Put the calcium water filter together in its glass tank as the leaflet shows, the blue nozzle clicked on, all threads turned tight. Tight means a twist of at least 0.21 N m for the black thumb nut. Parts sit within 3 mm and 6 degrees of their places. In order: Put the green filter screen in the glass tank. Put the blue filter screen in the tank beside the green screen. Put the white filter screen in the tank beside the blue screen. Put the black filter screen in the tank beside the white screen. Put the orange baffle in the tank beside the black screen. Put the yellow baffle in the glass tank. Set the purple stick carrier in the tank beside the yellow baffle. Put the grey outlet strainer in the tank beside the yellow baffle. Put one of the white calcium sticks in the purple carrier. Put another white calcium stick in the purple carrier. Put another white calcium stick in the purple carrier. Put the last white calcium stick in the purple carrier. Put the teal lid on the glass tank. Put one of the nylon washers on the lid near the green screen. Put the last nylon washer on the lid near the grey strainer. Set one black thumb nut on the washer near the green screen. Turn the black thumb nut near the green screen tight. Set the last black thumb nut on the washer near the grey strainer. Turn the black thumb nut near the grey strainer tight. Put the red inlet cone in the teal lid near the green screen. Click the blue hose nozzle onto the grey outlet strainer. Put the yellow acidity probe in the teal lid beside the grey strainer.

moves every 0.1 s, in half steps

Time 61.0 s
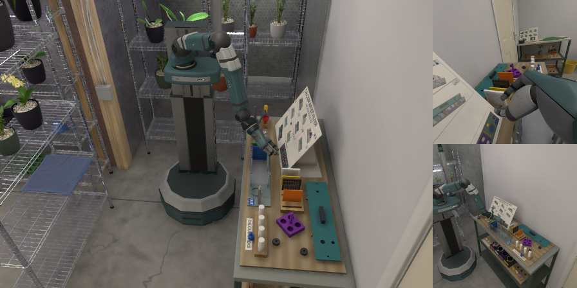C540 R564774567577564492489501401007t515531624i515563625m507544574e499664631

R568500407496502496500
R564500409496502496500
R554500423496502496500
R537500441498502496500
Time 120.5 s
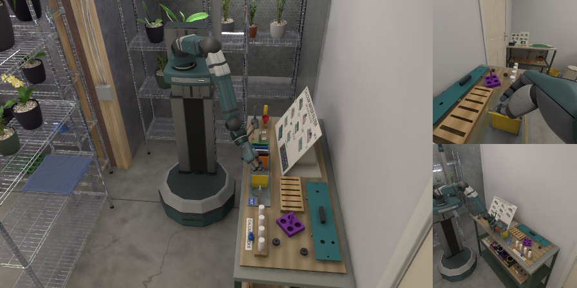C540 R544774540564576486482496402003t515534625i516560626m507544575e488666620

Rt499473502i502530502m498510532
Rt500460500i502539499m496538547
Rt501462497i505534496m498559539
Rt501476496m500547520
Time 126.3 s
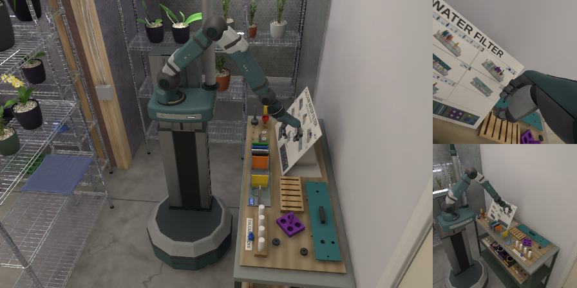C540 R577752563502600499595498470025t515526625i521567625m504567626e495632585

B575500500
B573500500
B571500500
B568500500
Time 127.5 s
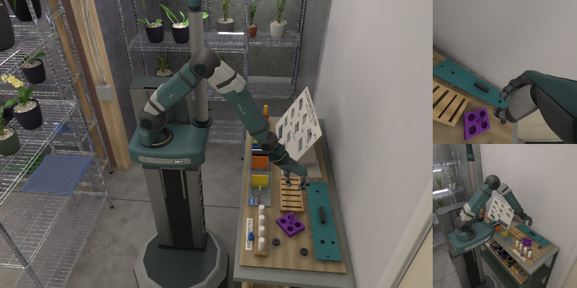C540 R571752490502600499595498470025t515526625i521567625m504567626e488632512

B519500500
B512500500
hold
hold
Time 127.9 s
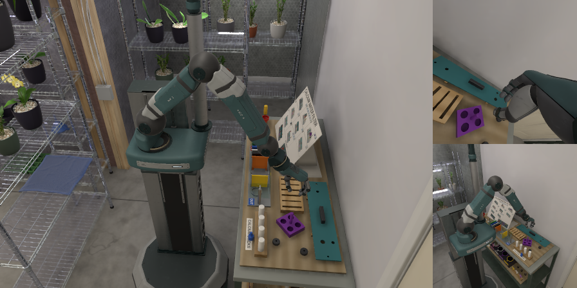C540 R570752484502600499595498470025t515526625i521567625m504567626e487632506

hold
R500526500 B500500500
R500556498
R500586500
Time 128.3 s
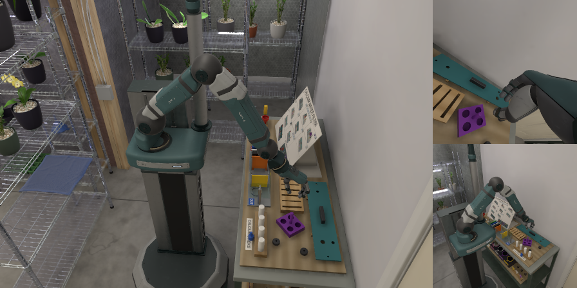C540 R570758485502600499595498470025t515526625i521567625m504567626e491635506

R500600502
R498590502
R498568500
R500536500
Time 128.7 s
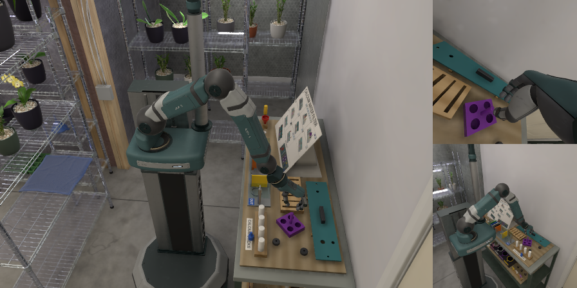C540 R570776485502600499595498470025t515526625i521567625m504567626e500646503

R500512500
hold
hold
hold
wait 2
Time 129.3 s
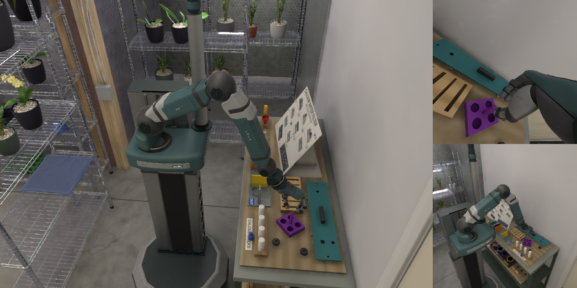C540 R570777485502600499595498470025t515526625i521567625m504567626e501648502

R500512500
R500526498
R500534498
R500532498
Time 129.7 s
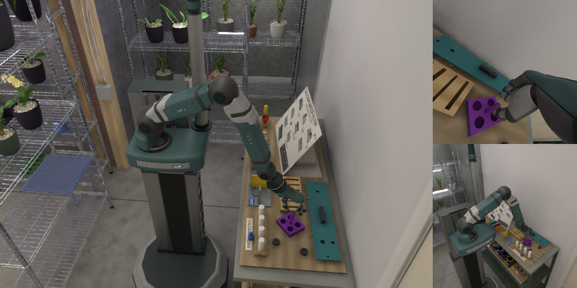C540 R571782484502600499595498470025t515526625i521567625m504567626e503651502

R500528500
R498524500
R500522500
R500518500
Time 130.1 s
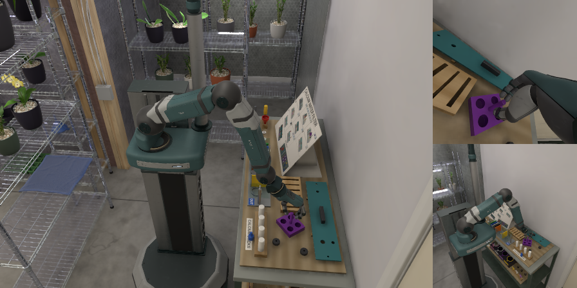C540 R571788484502600499595498470025t515526625i521567625m504567626e505655501

R500510500
hold
hold
Rt500506500i500496500m500494500
hold
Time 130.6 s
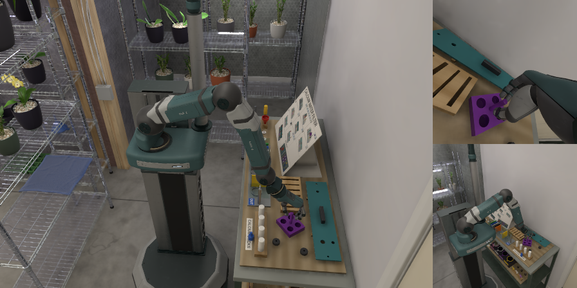C540 R571788484502600499595498470024t515527625i521566625m504566626e505657501

Ri500496500m500494500
Rt500505500i500496500m500494500
Rt500505500i500496500m500494500
Rt500505500i500496500m500494500
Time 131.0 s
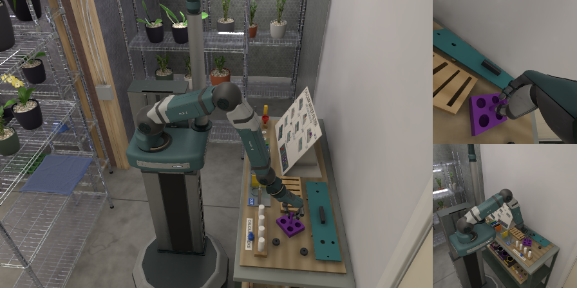C540 R570788484502600499595498470010t515534625i521561625m504558626e505656501

Rt500505500i500495500m500494500
Rt500500499i500495500m500496499
Rt500501499i500499500m500498499
Rt500508497i500497498m500497498
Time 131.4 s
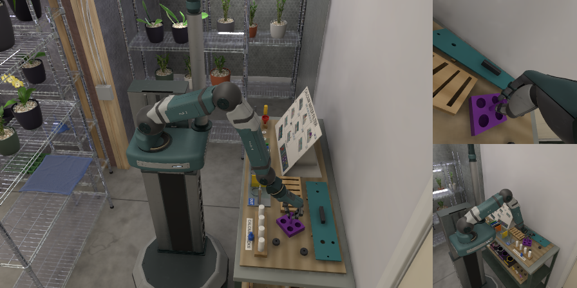C540 R571788484502600499595498470006t516535625i521557626m504554626e505656501

Rt501515495i500495497m500497498
Rt501518494i499492497m500495498
Ri499491497
Rt500510497i499494498m500496498
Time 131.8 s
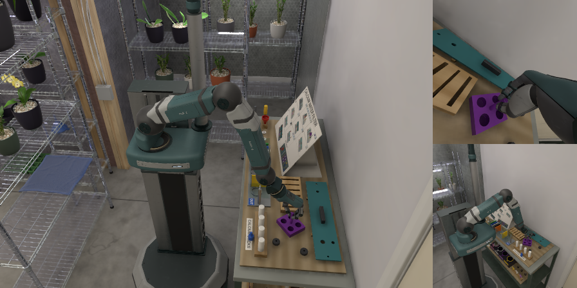C540 R570788484502600499595498470002t516539624i521558625m504554626e505657501

Rt500509497i499493497
hold
Ri500493498
R498498500
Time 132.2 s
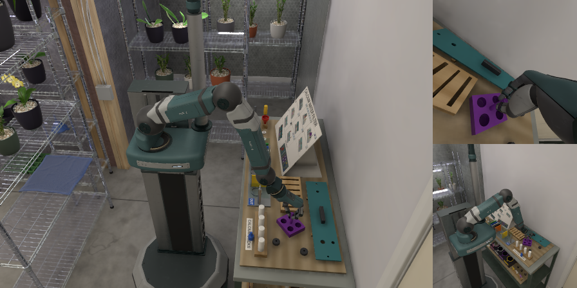C540 R571788484502600499595498470002t516538624i521558625m504554625e505657501

R498484500
R500468500
R498464500
R496468502
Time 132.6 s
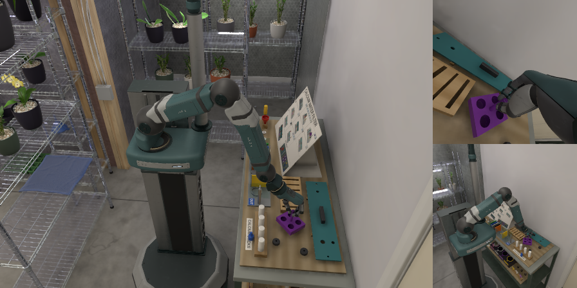C540 R570783484502600499595497470002t516538624i522557625m504554625e503653501

R494466502t500510496i499493497
R490458504t501512496i499492497m501496498
R482436506t501513495i499491496m501495498
R472418507t501514495i499491496
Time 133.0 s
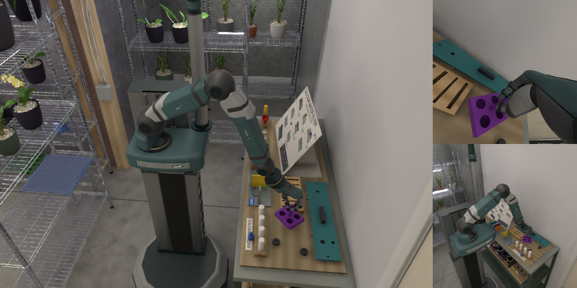C540 R568774485503600499595497470002t515538624i522557625m504554625e498645503

R468406509
R470406509
R476422507
R482444506
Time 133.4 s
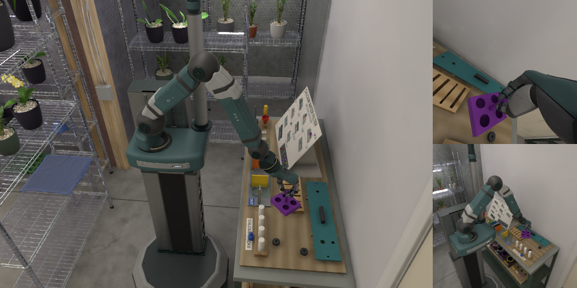C540 R562756487503600499595497470002t515538624i522557625m504554625e486630507

R490470502
hold
hold
hold
